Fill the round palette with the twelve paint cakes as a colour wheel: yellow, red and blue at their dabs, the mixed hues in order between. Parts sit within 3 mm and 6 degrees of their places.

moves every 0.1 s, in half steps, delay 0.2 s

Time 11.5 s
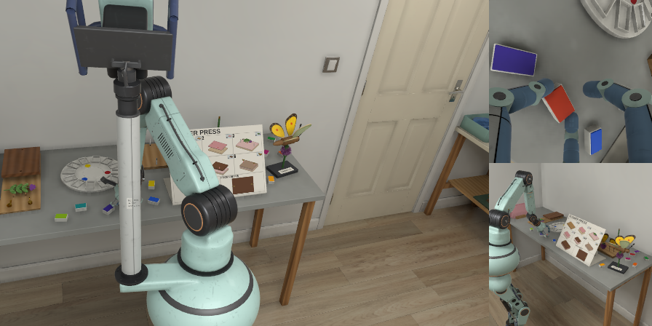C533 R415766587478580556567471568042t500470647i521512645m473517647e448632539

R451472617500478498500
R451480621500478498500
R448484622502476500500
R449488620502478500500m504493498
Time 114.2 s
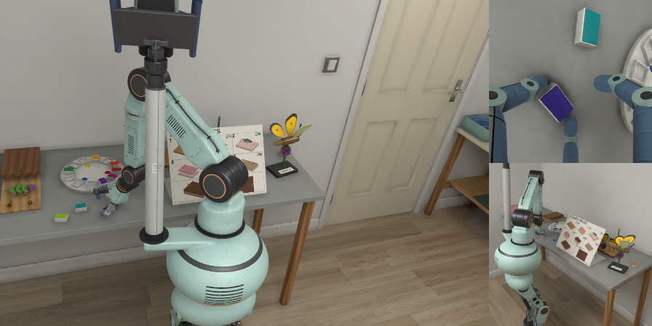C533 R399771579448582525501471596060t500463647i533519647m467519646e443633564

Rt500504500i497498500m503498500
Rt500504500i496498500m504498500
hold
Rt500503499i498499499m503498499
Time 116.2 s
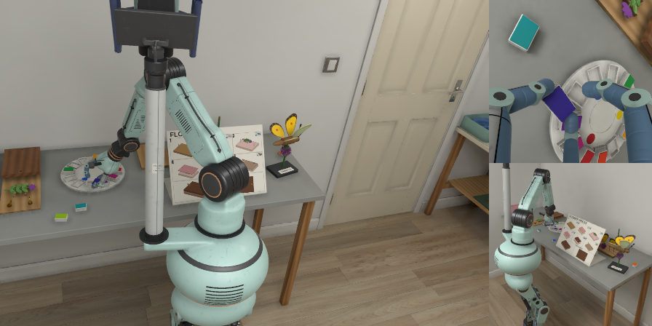C533 R382757600443582504465472589041t500470647i521512644m473517646e453630573

R469520544502476500500
R480528527500486500500
R489526511
R496516504
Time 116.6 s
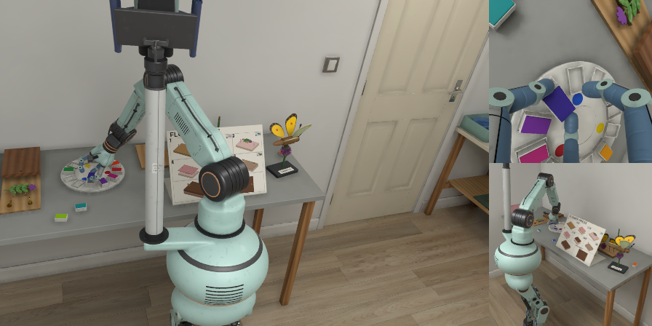C533 R374759610443582493449471581041t500470647i521512644m473517646e451639580

R500506500
hold
hold
hold
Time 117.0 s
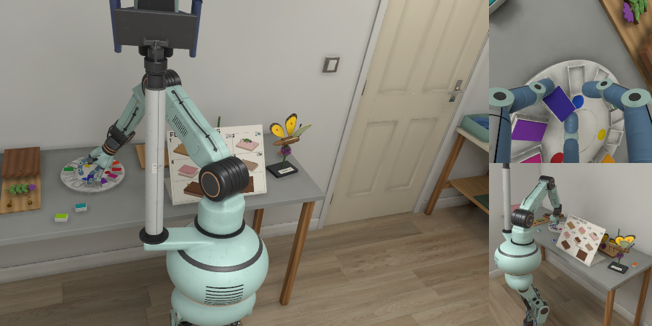C533 R372763611443582492447471580041t500470647i521512644m473517646e450643582

R498510496500496496500
R496518494502494494500
R496518496
R498514500
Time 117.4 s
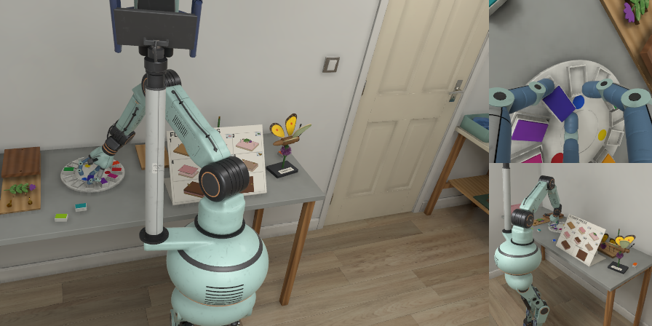C533 R372763611444583491446472579041t500470647i521512644m473517646e449643582

R500510500
R500508500
Rm504493498
R502502500
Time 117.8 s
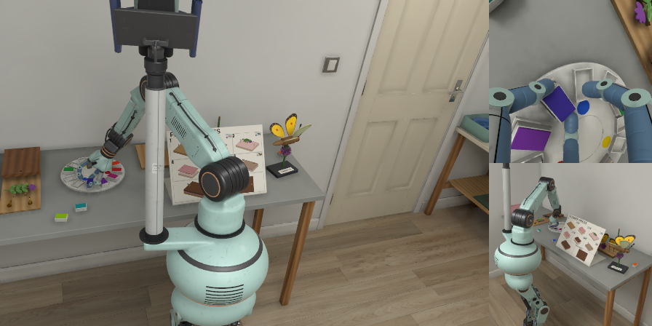C533 R372767610446583491444472578041t500470647i521512644m473517646e448646582

R502502500
R500502500
hold
hold
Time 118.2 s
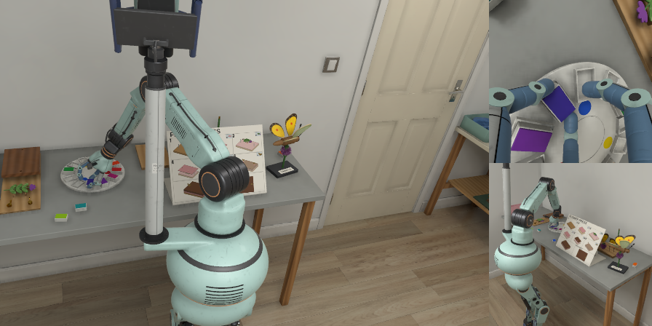C533 R372768610446583491444472578041t500470647i521512644m473516646e448646582

Rt500504499m503495499
R500498500t500501500m501498500
R500496500t500499500i501501500m499501500
R500494500t500497500i503502500m497502500
R500494500t500495500i505503501m496502500
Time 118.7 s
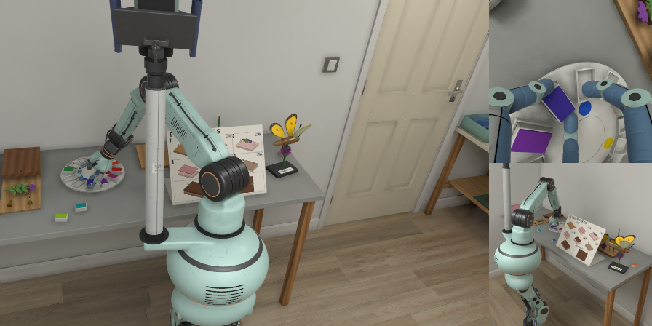C533 R372768610446583491444472578042t500470647i521512644m472517646e448646582

R500490498t500493500i509505501m494503500
R500472494498506500500i509505502m497501500
R499456490498516500500i507504501
R500456480500532502500
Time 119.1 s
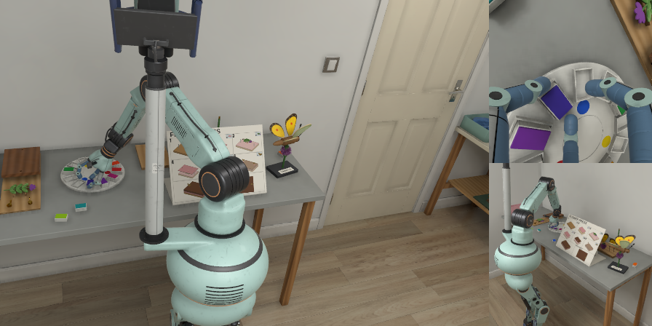C533 R372766610446583491444472578052t500465647i525515645m468519647e448645582

R498468472500544502500i502501500
R498480470500542502500
R500490474500534502500
R502496480500528500500
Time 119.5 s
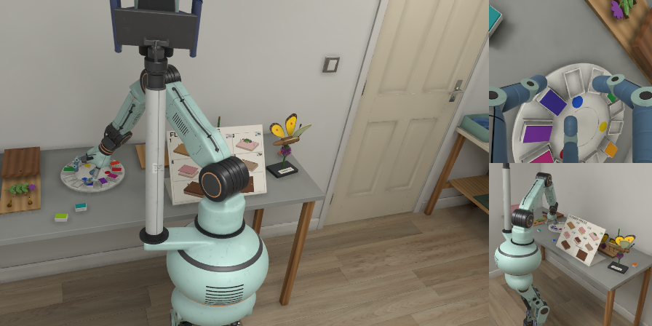C533 R371757606444583505466472590060t500461647i532518646m467519647e449634573

R501496484500524500500
R499496484500520500500
R499498488500518502500
R497498488500516502500
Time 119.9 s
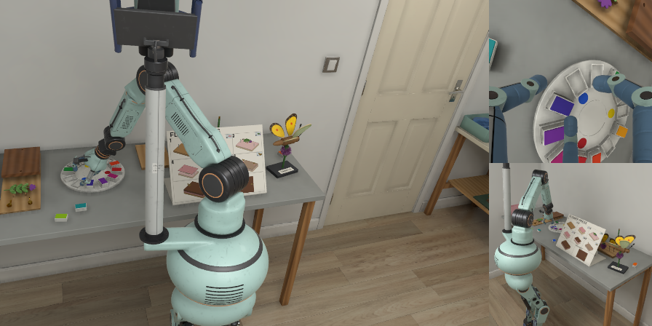C533 R372756602445582515483472594061t500461647i532519646m467519647e448632569

R499498486500518500500
R499498484500518500500
R499500484502520500500
R498500480502524502500
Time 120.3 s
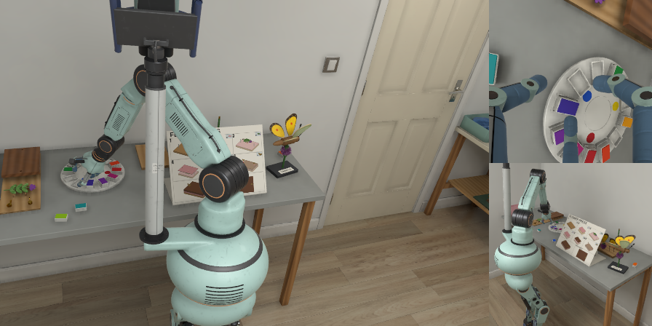C533 R371755599447582522496472596061t500461647i532519646m467519647e447630565

R498502474500528502500
R499502466500534500500
R499504458500542500500
R498510448502552502500
